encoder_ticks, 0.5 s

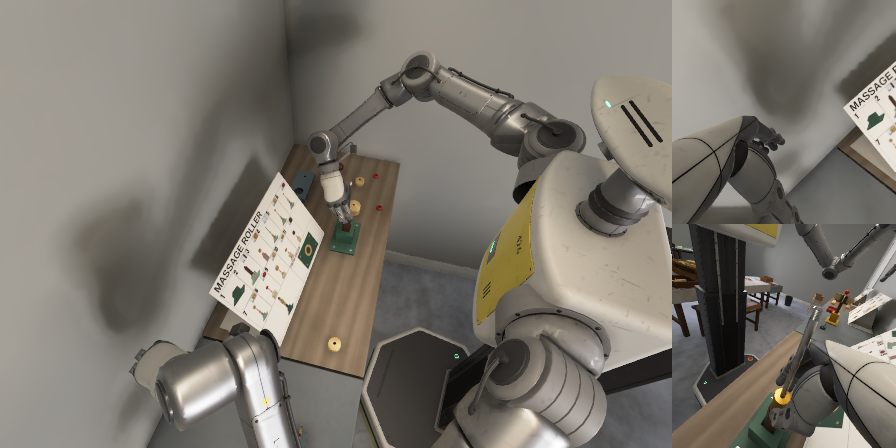R joints 76 53 -112 76 -34 68 82, 511 -221 146, -32 -13 -94, -40 92 1, 32, tips 15 27 134, 26 74 135, 7 75 136, -11 43 71. L joints 23 53 -2 126 47 -98 36, 582 398 339, 0 0 -100, -100 0 0, 104, tips 9 10 133, 25 -112 135, 7 -113 135, -11 -113 131. Torso joints 841. Base. Camera 303 431 982, 21 -56 -80, -92 -40 4
2914,2654,775,2915,1663,2818,2979,32,15,27,134,26,74,135,7,75,136,-11,43,71,2307,2653,2021,3487,2586,937,2453,104,9,10,133,25,-112,135,7,-113,135,-11,-113,131,841,0,0,2048

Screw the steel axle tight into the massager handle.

3023,2475,703,2892,1405,3032,2611,32,14,27,134,26,74,135,7,75,136,-11,43,71,2306,2653,2022,3488,2587,937,2454,104,9,10,133,25,-112,135,7,-113,135,-11,-113,131,841,0,0,2048
